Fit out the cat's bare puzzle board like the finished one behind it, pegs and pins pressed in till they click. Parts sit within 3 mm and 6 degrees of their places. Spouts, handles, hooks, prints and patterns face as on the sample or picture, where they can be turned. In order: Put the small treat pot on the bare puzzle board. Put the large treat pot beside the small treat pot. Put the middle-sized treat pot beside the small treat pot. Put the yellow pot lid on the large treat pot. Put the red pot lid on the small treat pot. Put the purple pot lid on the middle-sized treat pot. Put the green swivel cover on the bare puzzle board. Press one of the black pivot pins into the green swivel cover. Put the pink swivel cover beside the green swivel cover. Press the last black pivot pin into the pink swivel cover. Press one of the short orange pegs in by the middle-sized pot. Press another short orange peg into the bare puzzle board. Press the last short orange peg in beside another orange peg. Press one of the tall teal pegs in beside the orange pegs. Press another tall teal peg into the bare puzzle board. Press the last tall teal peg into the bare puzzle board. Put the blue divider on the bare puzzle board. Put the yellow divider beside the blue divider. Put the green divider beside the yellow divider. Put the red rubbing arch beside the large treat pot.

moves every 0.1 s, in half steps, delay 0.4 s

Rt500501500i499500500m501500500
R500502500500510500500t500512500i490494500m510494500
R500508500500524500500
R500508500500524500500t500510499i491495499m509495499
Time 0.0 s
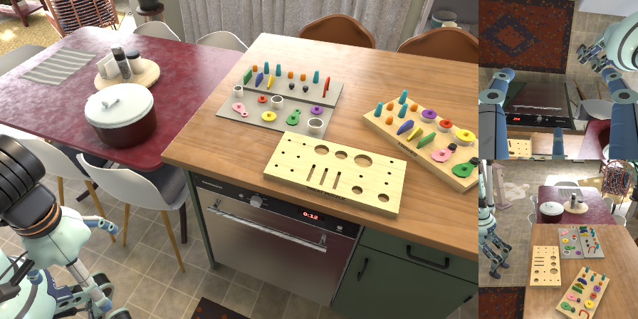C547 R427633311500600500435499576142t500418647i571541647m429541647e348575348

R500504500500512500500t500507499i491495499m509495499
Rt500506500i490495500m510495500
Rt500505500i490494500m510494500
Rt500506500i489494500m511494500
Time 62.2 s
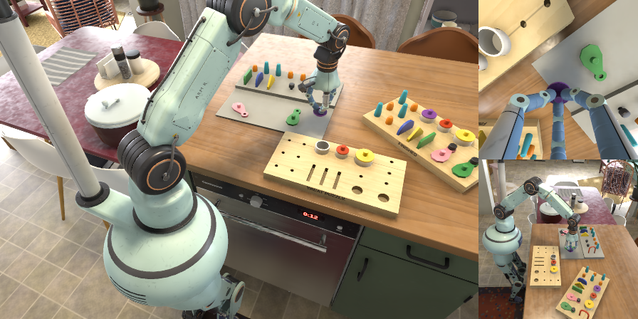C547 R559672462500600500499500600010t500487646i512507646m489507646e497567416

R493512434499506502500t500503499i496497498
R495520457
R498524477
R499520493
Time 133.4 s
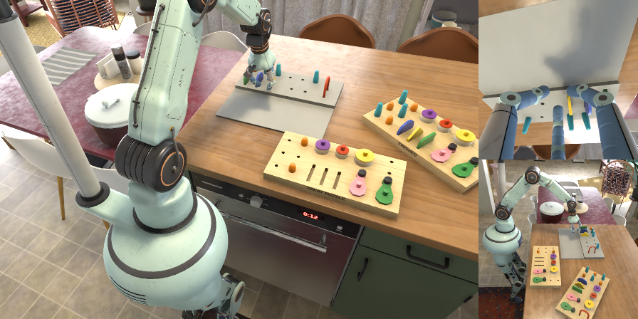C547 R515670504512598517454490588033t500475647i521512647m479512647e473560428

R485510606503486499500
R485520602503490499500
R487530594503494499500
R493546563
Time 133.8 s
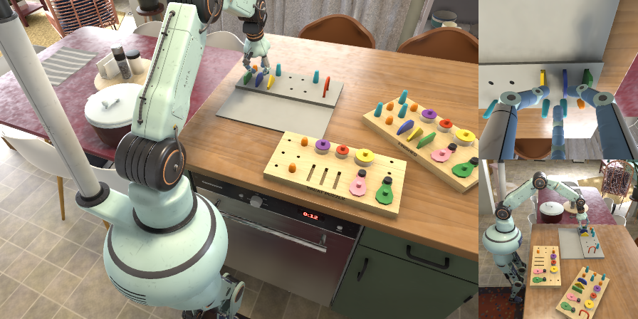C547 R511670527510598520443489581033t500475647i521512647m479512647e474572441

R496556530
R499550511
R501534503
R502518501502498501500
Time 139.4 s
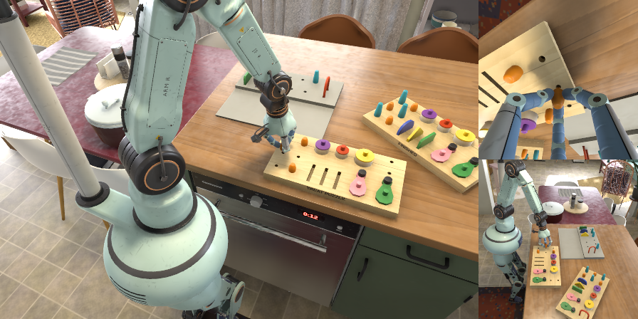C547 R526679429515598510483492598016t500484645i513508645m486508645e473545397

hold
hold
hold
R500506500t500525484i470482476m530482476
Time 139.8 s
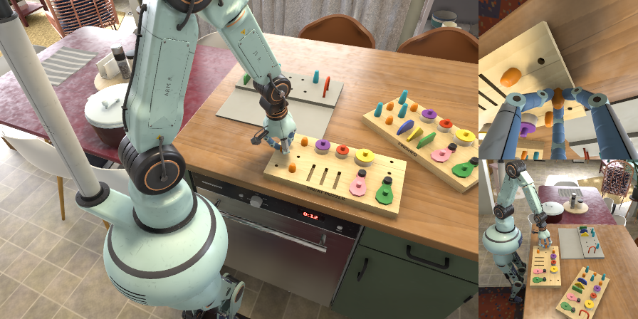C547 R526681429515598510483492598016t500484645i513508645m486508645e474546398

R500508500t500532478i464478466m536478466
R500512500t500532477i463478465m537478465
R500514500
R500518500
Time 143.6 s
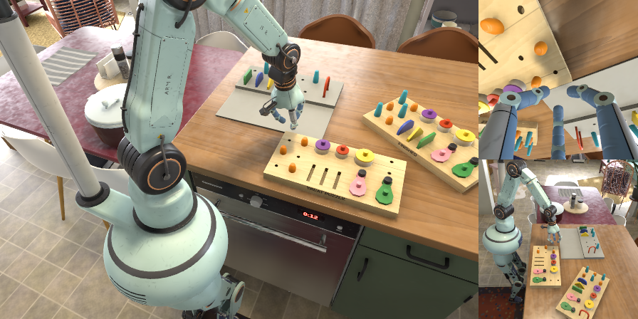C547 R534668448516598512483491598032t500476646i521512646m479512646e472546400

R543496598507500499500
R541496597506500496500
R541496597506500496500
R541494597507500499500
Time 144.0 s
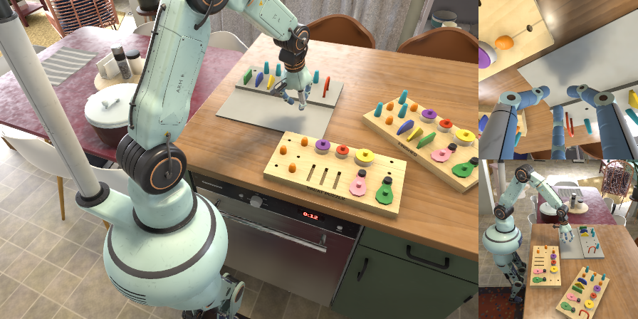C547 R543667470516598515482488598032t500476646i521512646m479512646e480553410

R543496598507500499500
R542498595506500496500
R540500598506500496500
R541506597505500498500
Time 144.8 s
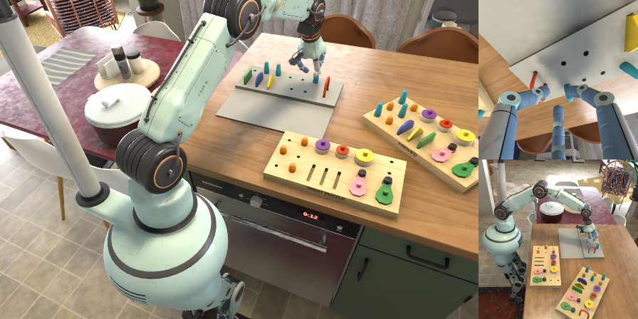C547 R560666512518596522482481597032t500476646i521512646m479512646e494578433

R502550501
R501536498
R502518501
hold
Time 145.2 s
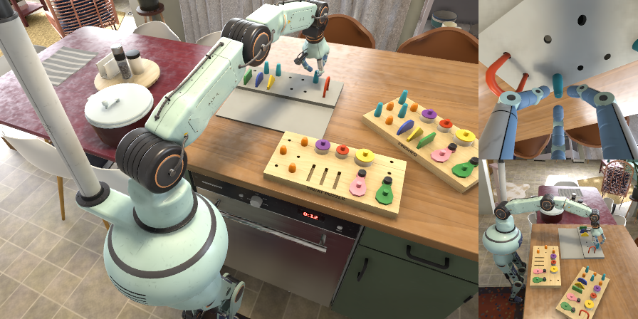C547 R566677525519596523482481596032t500476646i521512646m479512646e500601444

hold
hold
Rt500504500i497498500m503498500
hold
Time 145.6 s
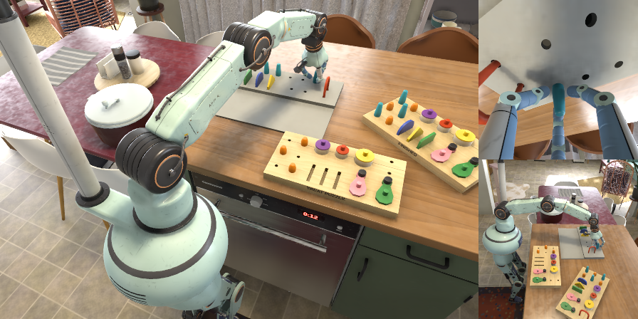C547 R566683526519595523482480596032t500476646i521512646m479512646e500604444

Rt500504500i496498500m504498500
Rt500504500i496498500m504498500
Rt500504500m504498500
Rt500501500i499499500m501499500
Rt500508497i489494495m511494495
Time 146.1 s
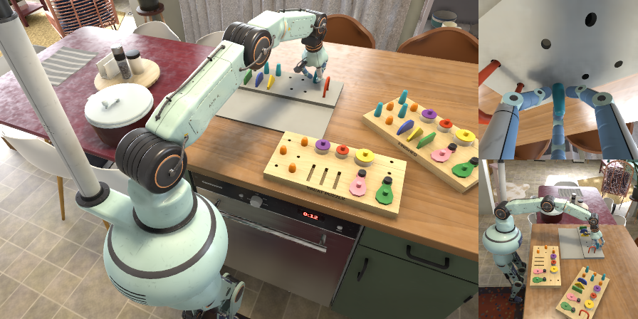C547 R566683526519595524482480596026t500479646i519511646m482511646e500604444

Rt500501500i498499500m501499500
Rt500507497i491495496m509495496
Rt500514493i482490489m518490489
Rt500517491i479488486m521488486
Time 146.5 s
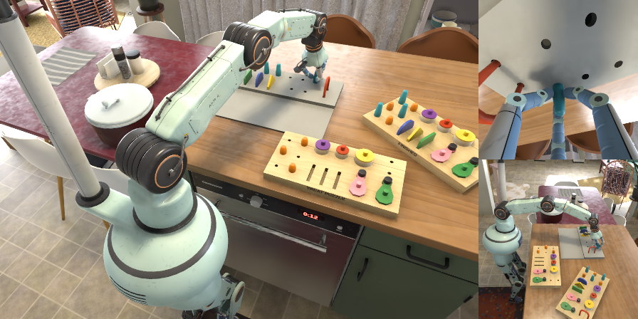C547 R566683525519595524482480596018t500483646i515509646m485509646e500604444

R500498500t500514492i482489488m518490488
R500486500t500512494i484490490m516492490
R500472500t500511494i485491491m515492491
R496460487
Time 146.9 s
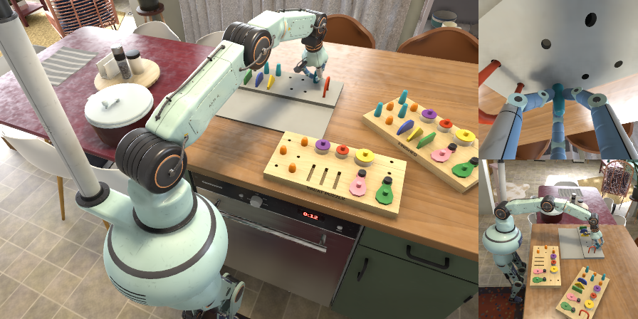C547 R566683525519595523482480596013t500486645i513508645m488507645e500604444

R489454463500498500500m514492492
R482454437500496500500
R476466414499494502500
R471476401498492504500
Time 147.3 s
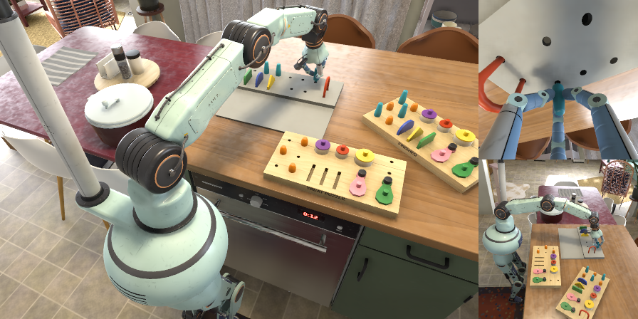C547 R566679525519595524482480596013t500486645i513508645m488507645e500602444

R471486398496490503500
R470490395496488503500
R469492393496488503500
R470494395496488503500
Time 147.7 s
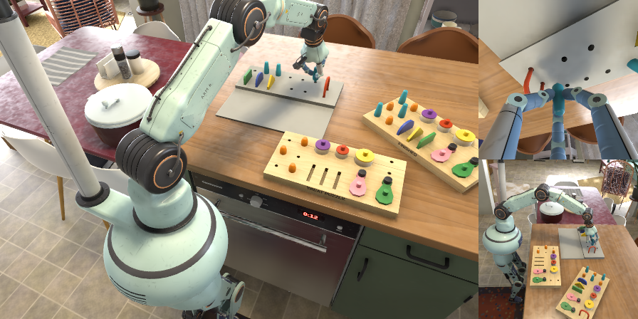C547 R562670510518595525479479595013t500485645i513508645m488507645e496583435

R469494397496488503500
R471494396496488503500
R470494395496488503500
R470494395496488503500
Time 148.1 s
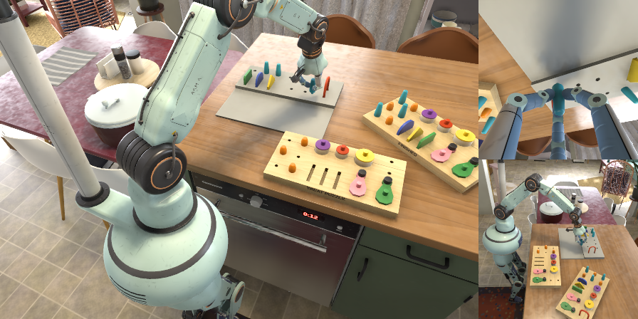C547 R555668487515596525471480594013t500485645i513508645m488507645e491565422

R470492395496488503500
R471494398496488503500i485490491m515493492
R472496399496488503500
R472502399496490503500
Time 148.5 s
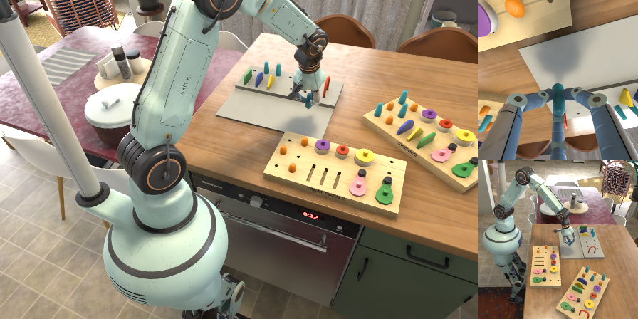C547 R549666465512596525462481591013t500485645i513508645m488507645e485555409

R471512396497490501500
R475526411497492501500
R481540435
R488544461
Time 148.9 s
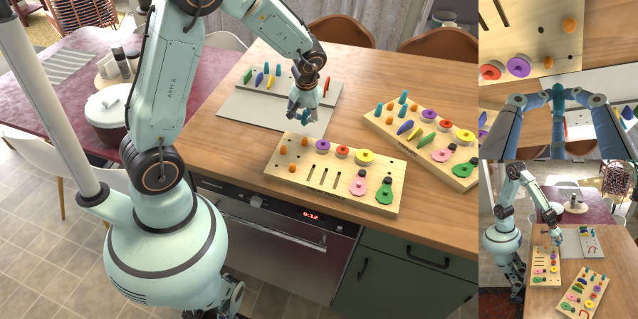C547 R543665445509597525455482588013t500485645i513507645m488507645e478548397

R496540480
R501526494
hold
Rt500511495i486491491m514494492
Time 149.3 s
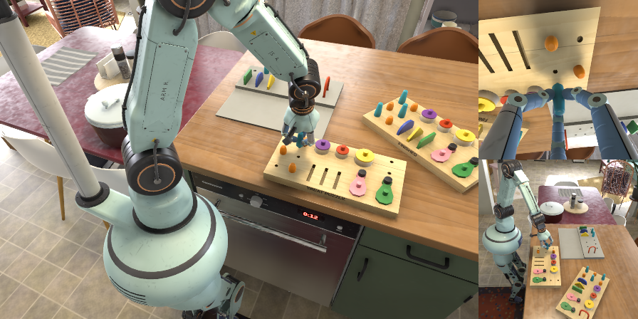C547 R537671425507597524451482585013t500485645i513507645m488507645e476545391

hold
hold
R501502503494498504500
R500504504491500504500
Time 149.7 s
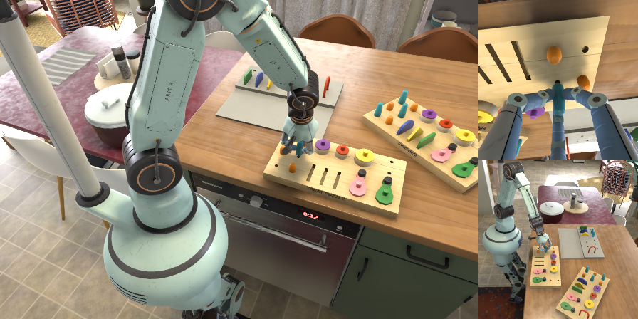C547 R537676423507597524451482585013t500485645i513507645m488507645e480547392

R500504504494500504500t500510495i487491492m512494493
R499504502
R500506500i487492492
R500510500
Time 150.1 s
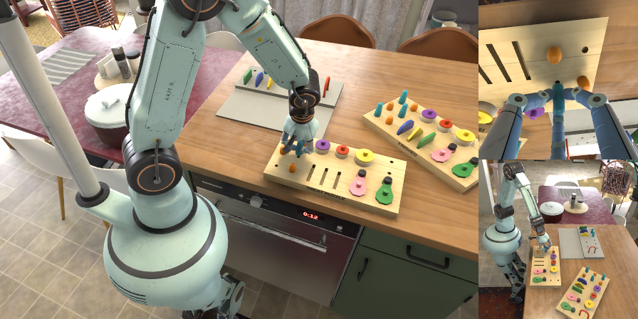C547 R537676424505598521451484586013t500485645i513507645m488507645e480547392

R500510500
R500510500
hold
Ri486491492m513494493
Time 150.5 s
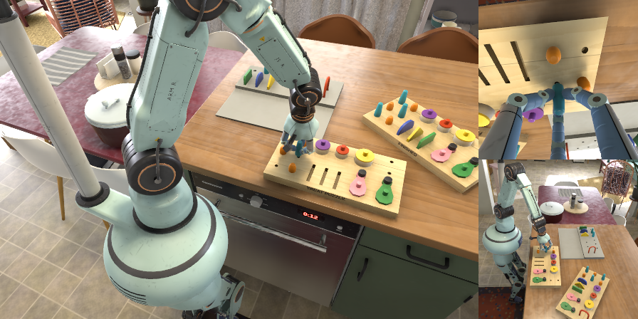C547 R537677424504598519451485586013t500485645i513507645m488507645e481548393

Rt500511494i485490490m514493492
Ri484490490m515492492
Rt500515492i480487486m519490488
R500506500t500525484i469481473m531483475
R500510500t500531478i463478464m536480466
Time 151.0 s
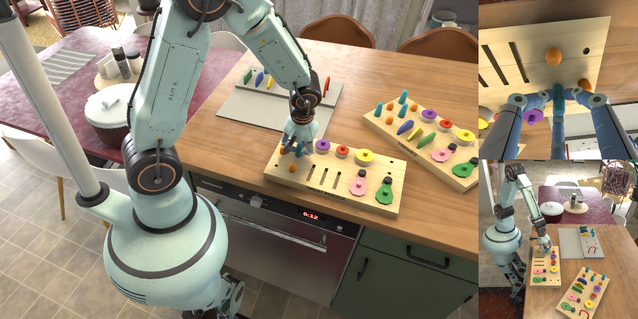C547 R537678424504598519451485586013t500486645i513508645m488507645e482548394

R500514500m536480466
R500516500
R500518500
R499522502t500529479
R499526502m536479465
R499530502
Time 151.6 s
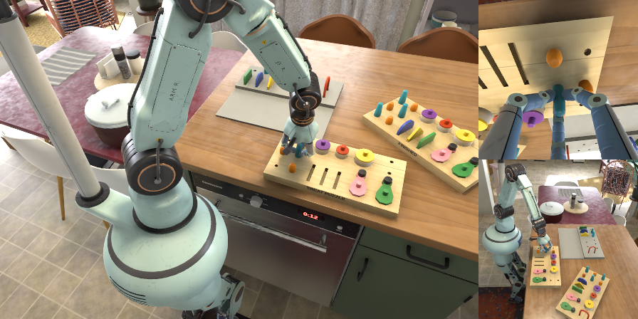C547 R537680424504598519451485586011t500487644i513508644m489507644e483549394

R499524502
R499524502
R499518502
R499512502
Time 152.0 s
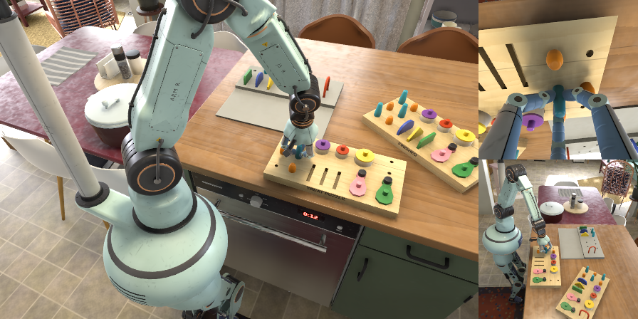C547 R537681424505598520451485586011t500488643i512508644m489507644e484549394

R499506502
R499502502
R499500502
hold
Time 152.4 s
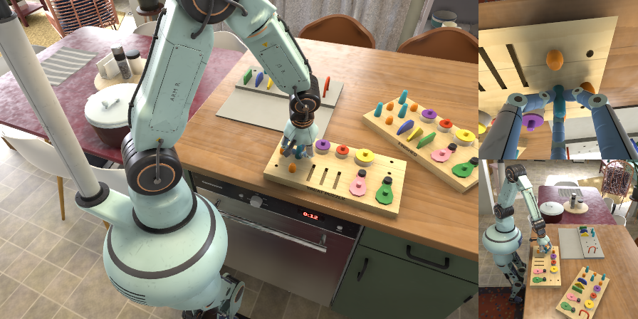C547 R537681424505598520451485586011t500488643i512508644m489507644e485550394

hold
Rt500516491i479487486m521488486
Rt500501500i499500500m501500500
Rt500498500i501501500m499501500
Rt500497500i503502500m497502500
Rt500497499i503502499m497502499
hold
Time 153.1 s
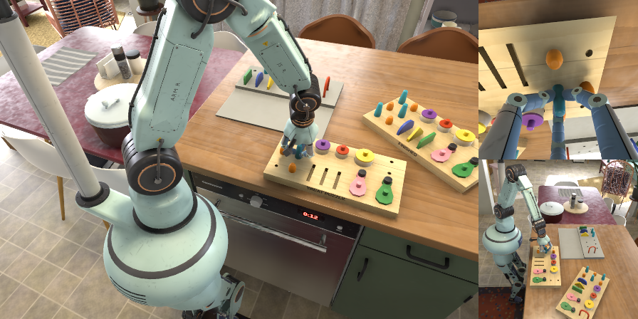C547 R537681424504598519451485586012t500486644i513508645m488507644e484549394

Rt500498500i501501500
Rt500497501i502501501m497502501
R500492500t500496502i503501502m496502502
R500476500t500496502i503501502m496502502
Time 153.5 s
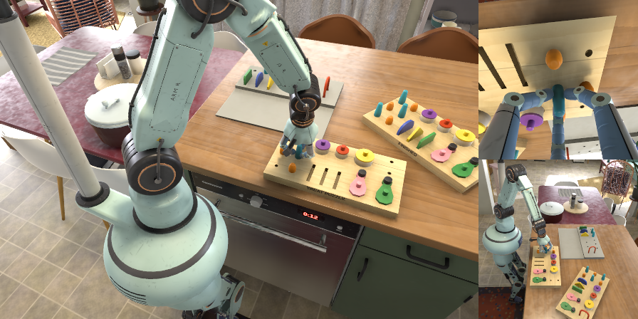C547 R537681424504598519451485586019t500483644i516510644m485509644e484549394

R499456502t500497501i503501501
R499436506t500498501m498501501
R498434530
R497448568t500499500
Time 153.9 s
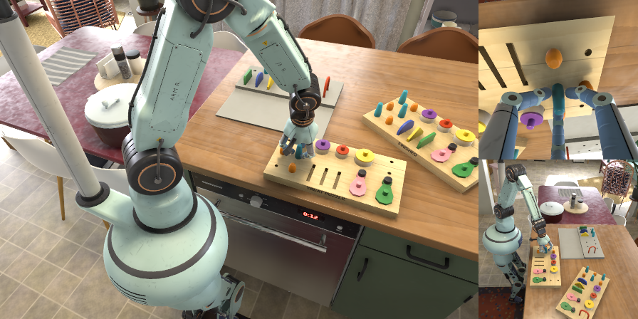C547 R537680424504598519451485586026t500479645i518511646m482511645e484549394

R495470596498498499500t500499500
R495484607499496497500
R495494609501494498500
R495498609501494498500
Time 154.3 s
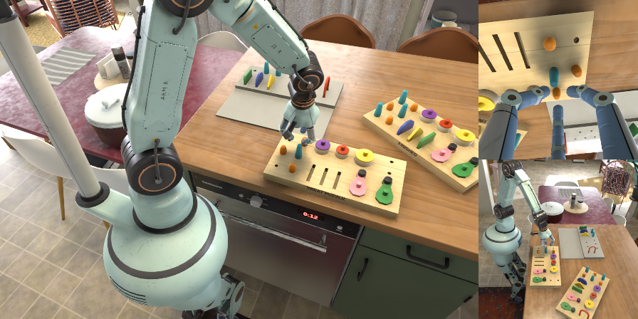C547 R537667429504598519451485586031t500476647i521512646m479512647e475545392

R495500607501496498500
R495502609501496498500
R495502609501494498500
R494502611501494498500
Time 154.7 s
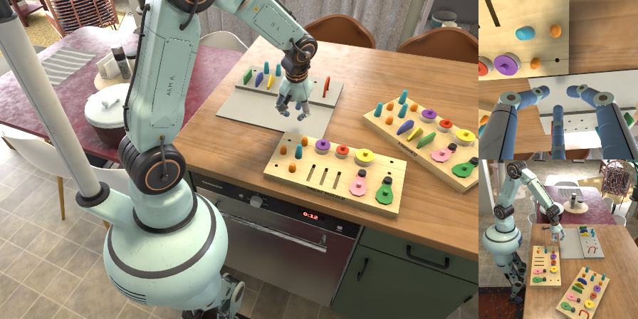C547 R536663452505598518448487585032t500476646i521512646m479512647e475547399

R495502609501494498500
R495502609499494497500
R495500609501496498500
R494500606501496498500
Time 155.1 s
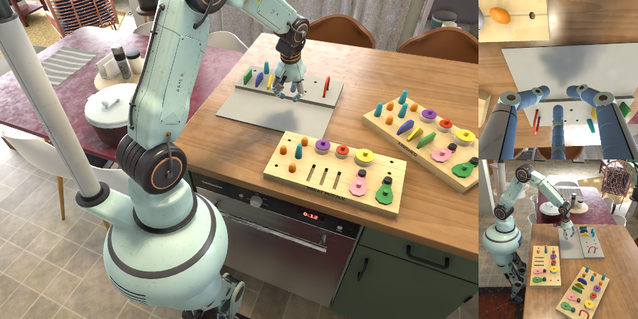C547 R534664476506598517445489583032t500476646i521512646m479512647e479553411

R494502606501494498500
R495502607502494496500
R495504609502496496500
R495508609501496498500
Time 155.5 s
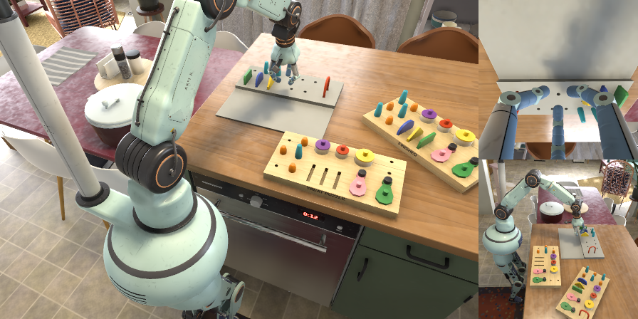C547 R533664500507598517442490581032t500476646i521512646m479512647e482562425

R495520607501496498500
R498536602
R499552573
R501564534
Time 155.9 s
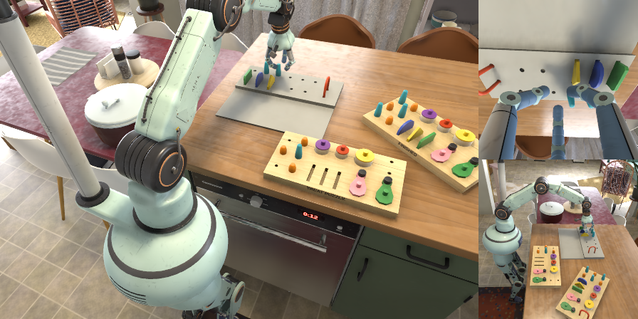C547 R532665523508598516439492578032t500476646i521512646m479512647e483576439

R500558509
R500544500
R500528500
hold
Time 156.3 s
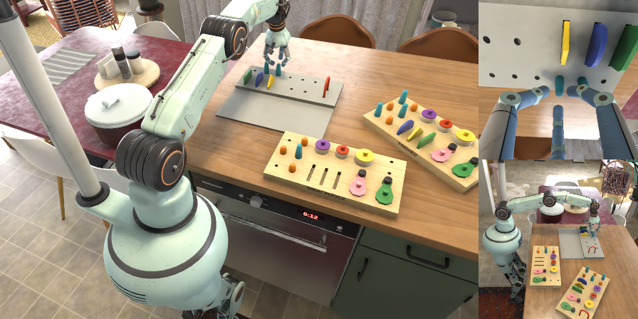C547 R531675541508598516437493578032t500476646i521512646m479512647e486602453

R502502501
hold
R500500500
Rt500505500i497498500m504498500
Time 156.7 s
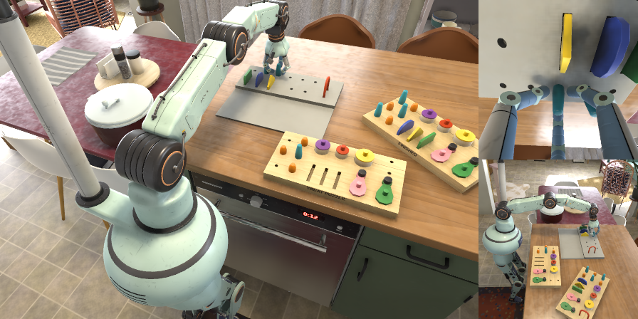C547 R531683542508598517437492578032t500476646i521512646m479512647e486606455

hold
Rt500505500i497498500m505498500
Rt500505500i496498500m504497500
Rm503498500
Rt500501500i499500500m501499500
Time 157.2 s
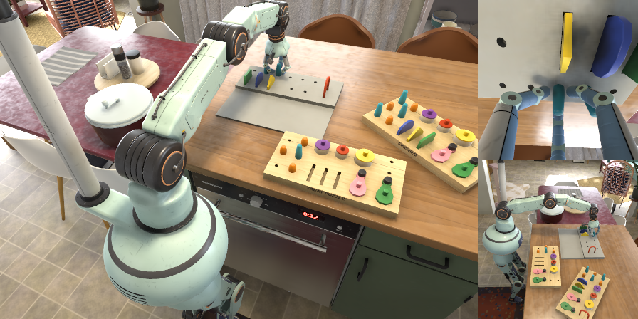C547 R531683542508598517437492578028t500478647i519511646m481511647e486606455

Rt500506498i493496497m508495496
Rt500510495i487493493m514492492
R500498500t500507497i492495496m509495495
R500496500
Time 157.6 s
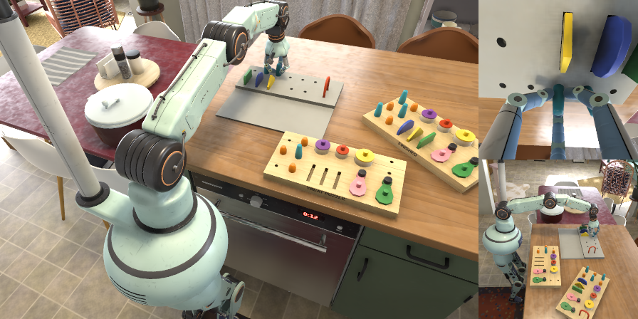C547 R531683542508598517437492578018t500484647i516509646m485508647e486606455

R500486500t500506497i492495496m508495496
R500474500
R501460485
R500454460498502499500t500507497
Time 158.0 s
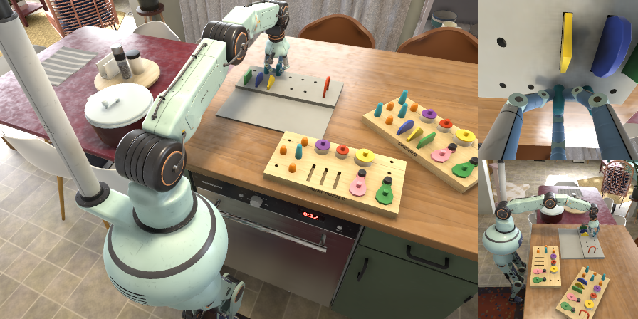C547 R531683542508598517437492578014t500485646i514508645m488507645e486606455

R501456431500506500500i491495495m509495495
R500470406499510502500t500508496
R500480393499514502500i490495495m510494495
R500488388499518502500t500509495i489494494m511493494
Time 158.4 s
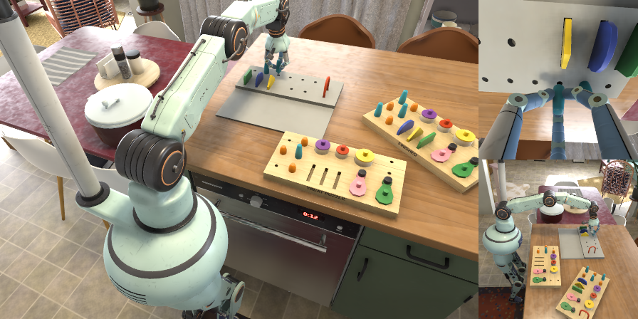C547 R531676540508598517437492578014t500485646i514508645m488507645e486602453

R500494388496520503500t500510495i488493493m512493493
R500498388496520503500i487493493
R499498390496520503500t500511495i486492493m513492493
R499498390496520503500i486492492m514492492
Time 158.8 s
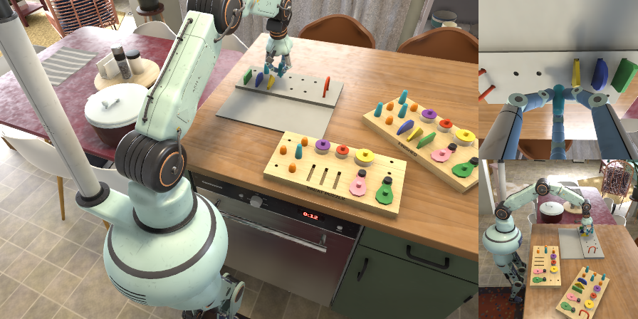C547 R531670519510598517444491583013t500486646i514508645m488507645e483578441

R501496391496520503500
R502496389499520502500t500510495i487493493m513492493
R501498391499520502500i488493494m512493494
R500498393496520503500t500509496i489494494m511493494
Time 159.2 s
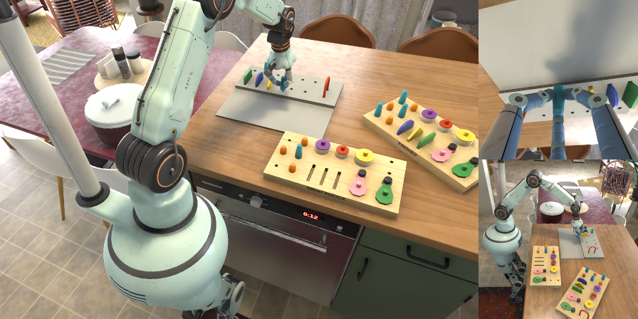C547 R531669495510598514458491590013t500486646i513508645m488507645e481563427

R501500391496518503500t500508496i490494494m510494494
R501506391497516501500i490494495m509494495
R502514403497514501500t500507497i491495496m509495496
R501524418497510501500m508495496
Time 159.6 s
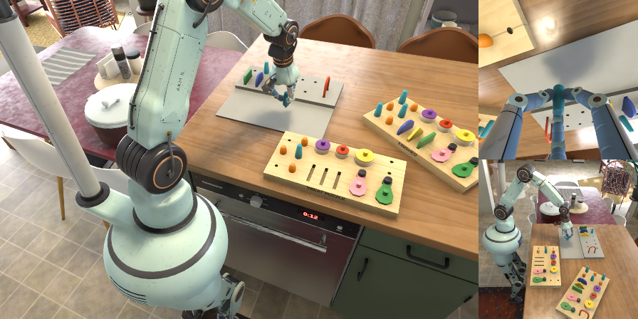C547 R532668471511599512472491596013t500486646i513508645m488507646e477553413

R501530445
R501530471t500506497i492496496m507496496
R500524491i493496497m506496497
Rt500505498i494497497m506497497
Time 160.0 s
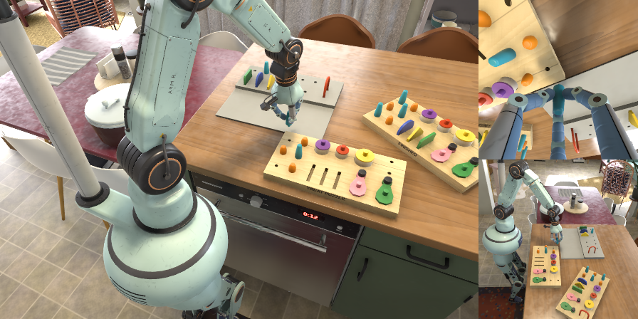C547 R532670448511599510483492598013t500485646i514508646m488507646e475548403

R500502500m505497497
hold
Rt500504498i495497497m505497498
R501500503499500502500
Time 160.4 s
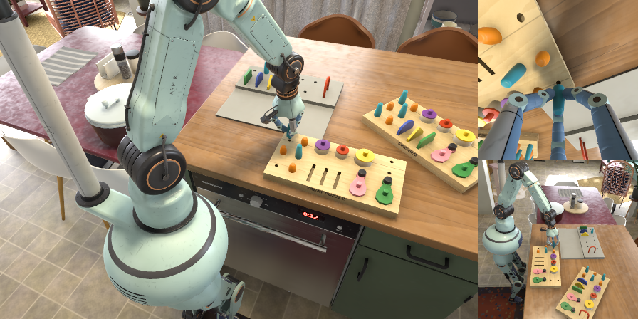C547 R532676443511599510485492598014t500485646i514508646m487507646e477548402

R501502503493500505500t500505498
R502504501491500504500i494496497m506496497
R502504501
R500506500499500502500
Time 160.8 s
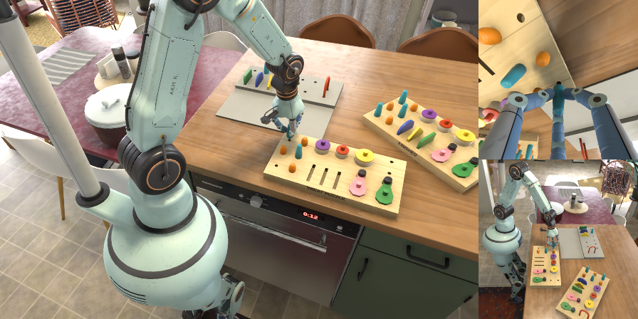C547 R532676442511599509484492599014t500485646i514508646m487507646e477548402

R500510500
R500510500i495497498m505497498
R500510500
R500508500t500504498
